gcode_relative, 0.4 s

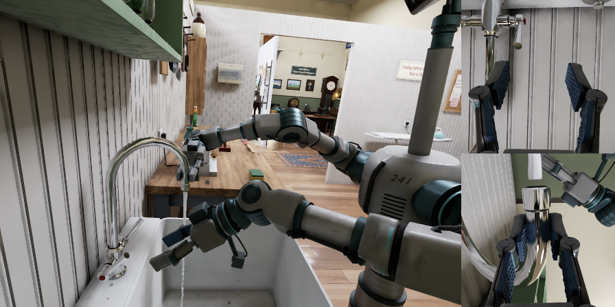R 676 -76 1106, 22 95 -24, -97 23 1, 22. L 717 136 1024, 79 -20 -58, 24 97 0, 60. Base. Camera 686 565 1352, -19 -94 -27, -98 18 8

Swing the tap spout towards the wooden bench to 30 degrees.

T1 G91 G1 X-12.4 Y-36.1 Z9.6 A-0.4 B-0.1 C0.0 S70.0
T2 G91 G1 X0.5 Y1.2 Z-0.4
